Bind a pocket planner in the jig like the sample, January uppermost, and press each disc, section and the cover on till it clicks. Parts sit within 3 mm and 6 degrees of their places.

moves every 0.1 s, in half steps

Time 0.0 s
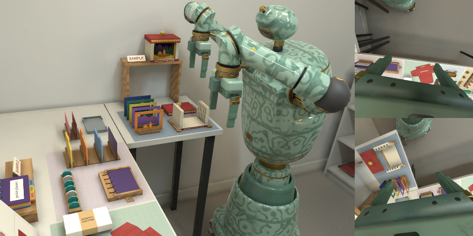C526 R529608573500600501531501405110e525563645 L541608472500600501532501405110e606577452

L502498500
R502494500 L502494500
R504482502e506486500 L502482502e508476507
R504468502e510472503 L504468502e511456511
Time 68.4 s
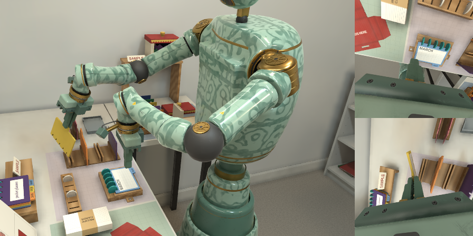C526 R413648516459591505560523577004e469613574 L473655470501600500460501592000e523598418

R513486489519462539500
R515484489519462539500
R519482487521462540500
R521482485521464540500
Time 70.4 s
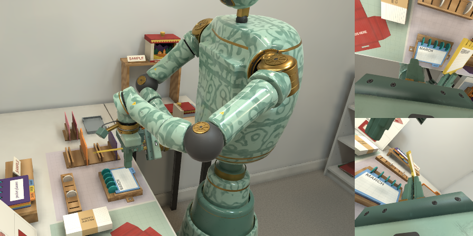C526 R464658500407504464477417551004e479625575 L473655470501600500460501592000e523598418

R574564497550496528500
R573566491550496526500
R563560482549498521500
R552554478541498517500e554530470
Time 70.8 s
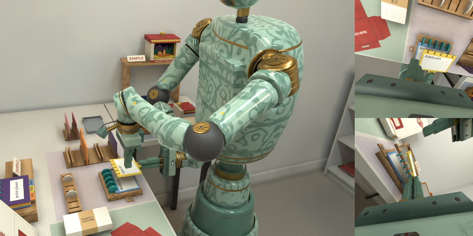C526 R481673497407499462496401511004e491635566 L473655469501600500460501592000e523598418

R529540482527496510500e537518483
R507524486516496503500e517506489
R495510490
R492504495
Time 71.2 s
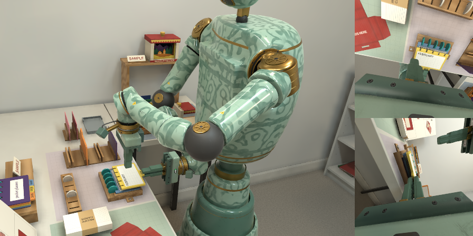C526 R482678494408501460499400501004e497637563 L473656469501600500460501592000e523598418

hold
hold
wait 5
R498500500
R494502500502500498500
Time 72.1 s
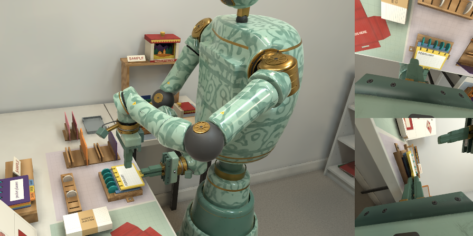C526 R482678494408501460499400501004e496637563 L473655470501600500460501592000e523598418

R490504499502500496500
R488504499500500496500
R488502497500498498500
R488500495
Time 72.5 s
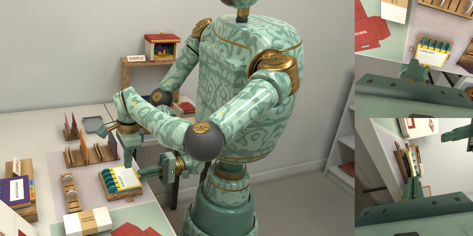C526 R479679494408504460496400500004e494635563 L473655469501600500460501592000e523598418

R492498495
R496498498
R500500500
R500502500
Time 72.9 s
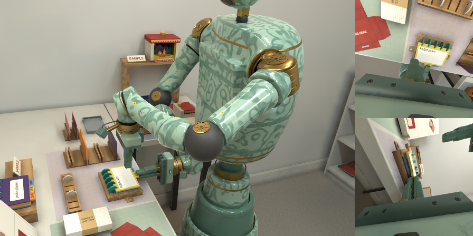C526 R478679493409504460496400499004e494635563 L473655469501600500460501592000e523598418

R500502500500500502500
hold
hold
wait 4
R500500500498500500510
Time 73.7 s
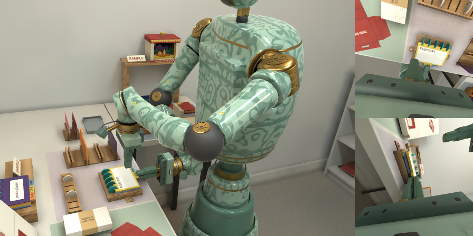C526 R478680493409503460497400499004e494635562 L473655469501600500460501592000e523598418

R500500500498500500509
hold
hold
R506498502 L497506508
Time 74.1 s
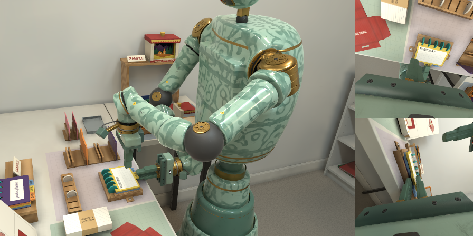C526 R478680493409503460497400500013e494635562 L473655469501600500460501592000e523598418

R512496505 L495516518
R509490517496502498511 L490532535
R502480532487504491500 L482548551
R485466549473504482500 L480558561
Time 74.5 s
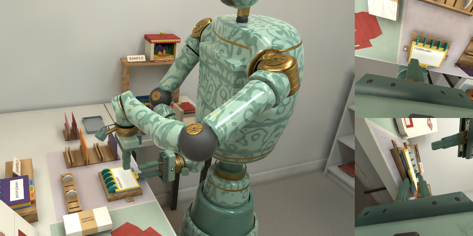C526 R479677497408504461493400505024e493636567 L471663477501600499460501592000e519603425

R462450561462508473500 L478558561
R447444564456512469500 L483558549
R444442560454514467500e452466579 L492554530
R446446552456516465500e459464571 L497546514
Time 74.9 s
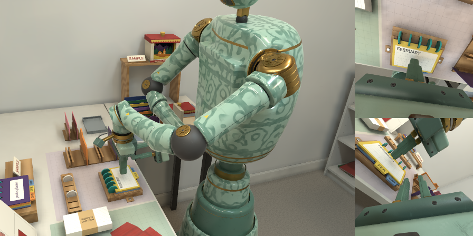C526 R469666510408515465472411536024e483630585 L467676487502600499460501592000e516610436

R449454545458518465500e471468564 L498534504
R449460539460520465500 L500526502
R449466535462522463500 L500520500
R450474529464524463500 L502526500
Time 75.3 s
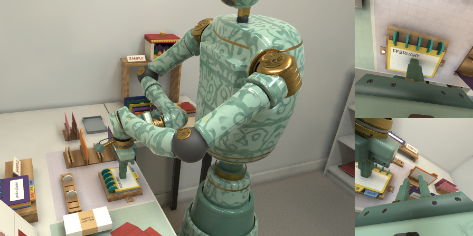C526 R459657519409531472458437565024e478623598 L467680487500600499460501592000e517613438

R450484523466528464500 L502528500
R450490521468530464500 L500530500
R450494521468530464500e494486522
R453498519470532464500e493486516 L500520500
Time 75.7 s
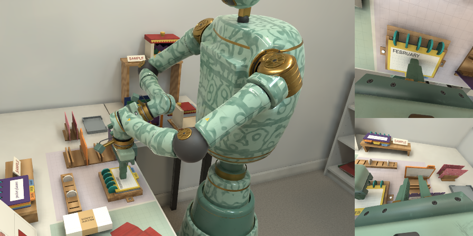C526 R449654524416550481462468587024e477620604 L467680487500600499460501592000e517613438

R453500519472534464500 L500504500
R455502519474536464500 L505478490
R461502519476540464500 L510446475
R469502518476540466500 L517430453
